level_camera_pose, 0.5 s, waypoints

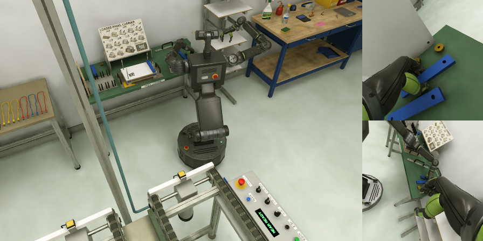R 386 1274 2174, -1 100 1, -97 -1 24, 51, tips 15 14 124, 21 79 125, 4 80 125, -13 80 121, -28 82 110. L 75 1578 2376, 0 100 0, -91 0 -42, 24, tips 17 -31 123, 21 -70 125, 4 -69 124, -12 -68 122, -28 -68 110. Base. Camera 2442, -1 73 68, 100 1 0
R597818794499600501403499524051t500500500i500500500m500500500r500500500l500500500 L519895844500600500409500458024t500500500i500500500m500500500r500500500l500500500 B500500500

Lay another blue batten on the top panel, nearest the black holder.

R597818794499600501403499524050i500501500m500500501 L515884842499600500413499451009t502466484i499522493m500511496r501506498
